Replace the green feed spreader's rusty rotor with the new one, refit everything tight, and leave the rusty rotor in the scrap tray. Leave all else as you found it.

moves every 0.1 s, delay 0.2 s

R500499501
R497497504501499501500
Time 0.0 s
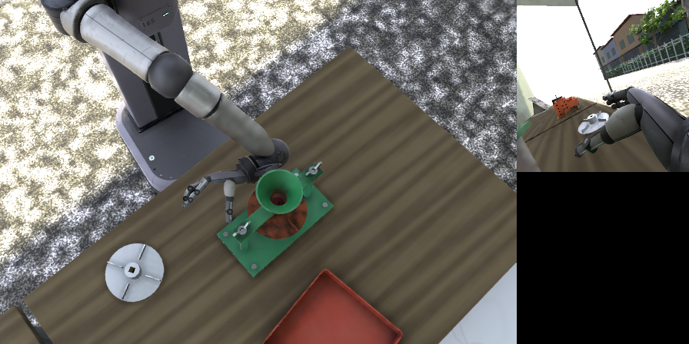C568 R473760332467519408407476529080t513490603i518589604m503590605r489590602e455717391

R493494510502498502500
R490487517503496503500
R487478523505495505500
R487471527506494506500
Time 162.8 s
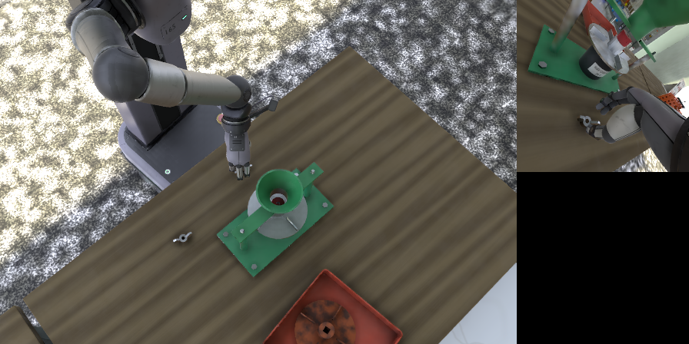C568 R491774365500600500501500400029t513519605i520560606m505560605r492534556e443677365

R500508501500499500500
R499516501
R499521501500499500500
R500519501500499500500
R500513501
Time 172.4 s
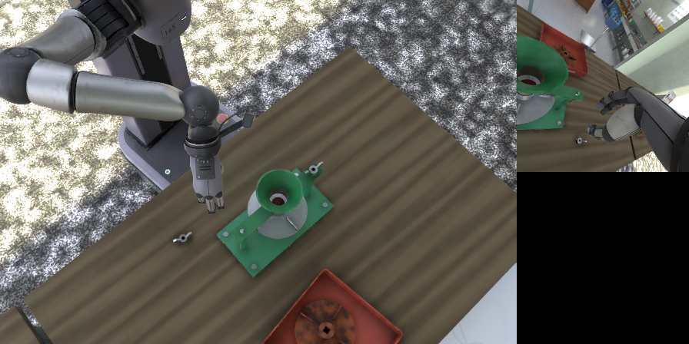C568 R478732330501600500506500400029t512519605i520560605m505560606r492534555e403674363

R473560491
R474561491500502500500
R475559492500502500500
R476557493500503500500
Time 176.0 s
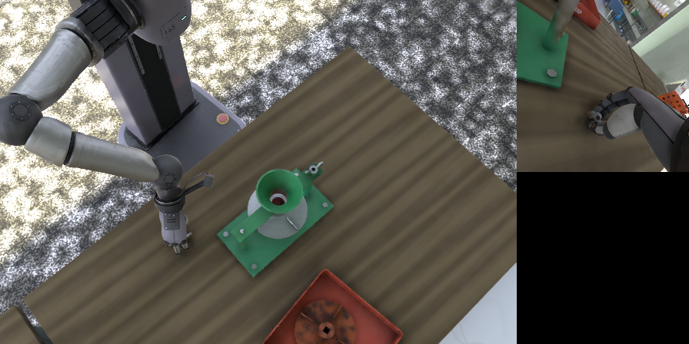C568 R457782322500600500504500400015t513525605i520552605m505553606r492534555e392697355

Rt501511496i499495498m500495497
R501495501r500500497
R501486501t501510497i499494498m500495498
R505474501500497500500m500494498r500500498
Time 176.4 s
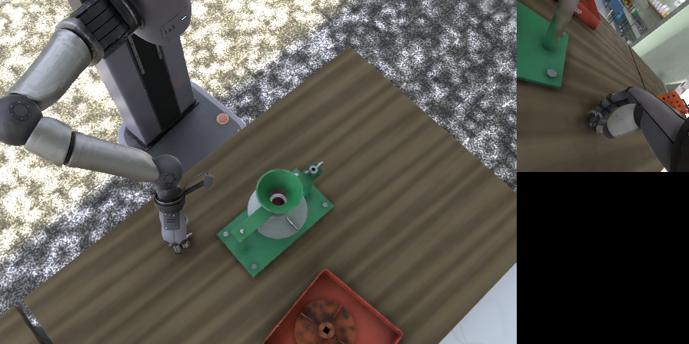C568 R457782322500600500504500400011t513527604i520550605m505552605r492534554e392697355

R511462499499492500500r500500498
R518452498499487500500e491488508
R524446497500483500500m500495498r500500498e494485508
R528444497500481500500e499483507
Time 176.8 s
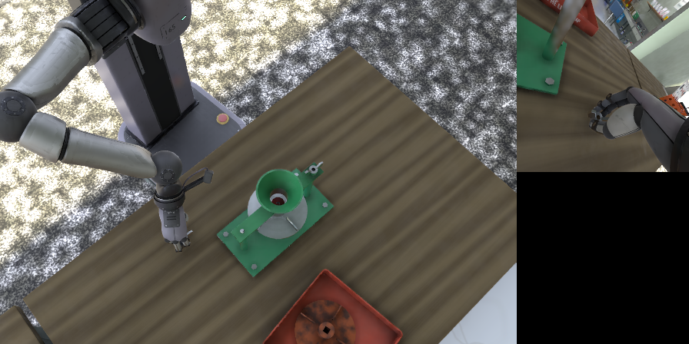C568 R458775322501600500507500400010t513527604i520550605m505551605r492534551e390695356

R531443497500480500500r500501498e505480506
R535445496500479500500e511477505
R539449495500478500500e519477503
R544460494500478500500r500501499e527480500
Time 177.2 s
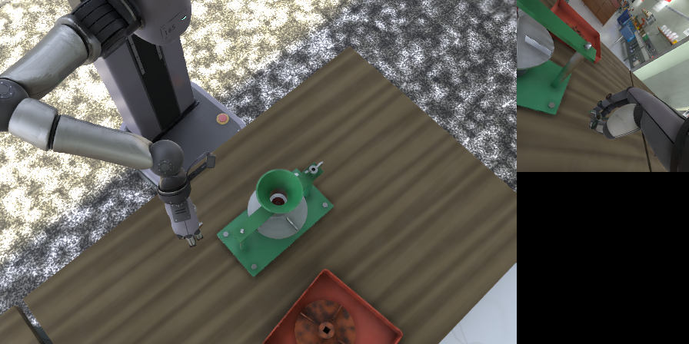C568 R467757321500600500528500404010t513527604i520550605m505551605r492534549e389689359

R548474494499480500500e535485496
R547486495499483500500
R540494496500486500500
R528498498500491500500
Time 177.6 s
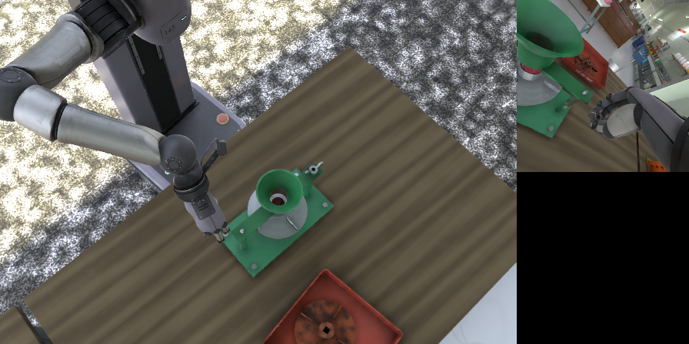C568 R481742319500600500551500414010t513527604i520550605m505551605r492535548e398682359

hold
hold
R501499501
hold
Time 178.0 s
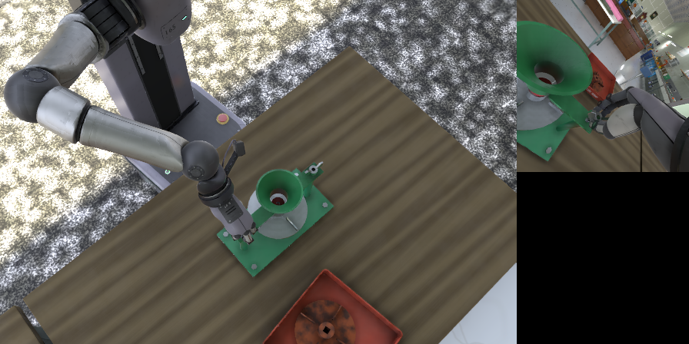C568 R492741318499600500562501421010t513527604i520550605m505551605r492535548e407681358

hold
R500502501
R500505501
R499507501
R500507501
